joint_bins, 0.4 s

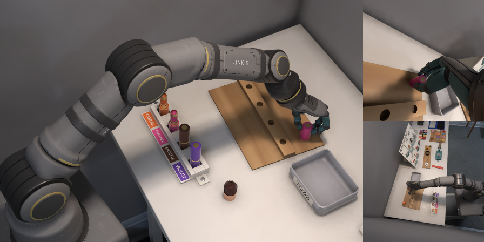R joints 2 48 -5 74 -38 35 71, 636 -114 44, 0 0 -100, 67 -74 0, 17, tips 13 24 104, 20 53 105, 5 53 105. Torso joints 501. Base. Camera -61 -569 1107, 36 48 -80, 80 -60 1

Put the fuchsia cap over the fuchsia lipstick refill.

107 78 122 180 123 134 144 6 128 127 128 128 127 127 128 127 127 128 128 128 128
